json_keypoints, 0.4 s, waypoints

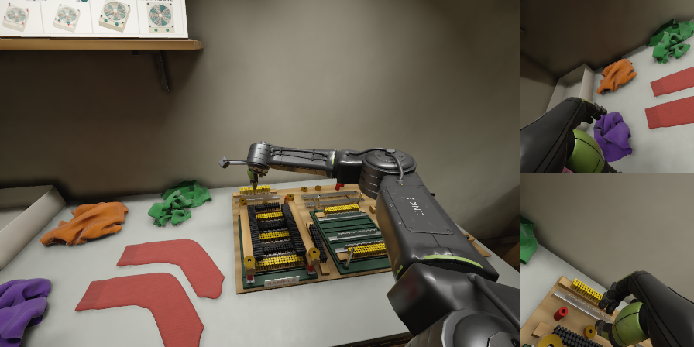R 644 -329 155, 12 -8 -99, 90 -42 14, 15, tips 15 32 124, 23 62 126, 7 62 125, -10 40 66, -21 39 60. L 473 290 262, 0 0 -100, -100 0 0, 96, tips 15 12 123, 21 -106 124, 4 -106 125, -13 -107 122, -28 -104 102. Base. Camera 102 -44 591, 73 -42 -54, -50 -87 0
{"right": {"points": [629.7, -319.4, 273.7, 628.1, -322.0, 152.5, 659.2, -336.6, 157.4], "thumb": [15.2, 32.1, 124.3], "index": [23.3, 61.9, 125.8], "middle": [6.6, 61.6, 125.3], "ring": [-9.8, 40.2, 66.3], "little": [-21.0, 38.8, 59.7]}, "left": {"points": [473.5, 290.4, 382.3, 415.1, 290.2, 262.5, 531.1, 290.4, 262.1], "thumb": [15.1, 12.0, 123.1], "index": [21.1, -105.7, 124.2], "middle": [4.0, -106.2, 125.3], "ring": [-12.5, -106.9, 121.5], "little": [-28.1, -104.4, 102.2]}, "base": [0.0, 0.0, 0.000]}

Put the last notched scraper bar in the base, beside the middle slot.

{"right": {"points": [679.8, -367.2, 180.7, 681.5, -368.6, 59.5, 713.7, -381.1, 65.1], "thumb": [15.2, 32.2, 124.3], "index": [23.3, 61.8, 125.8], "middle": [6.6, 62.0, 125.4], "ring": [-9.9, 40.3, 66.4], "little": [-20.7, 38.7, 59.7]}, "left": {"points": [472.8, 289.8, 382.9, 414.7, 289.8, 262.9, 530.7, 290.0, 262.8]}}
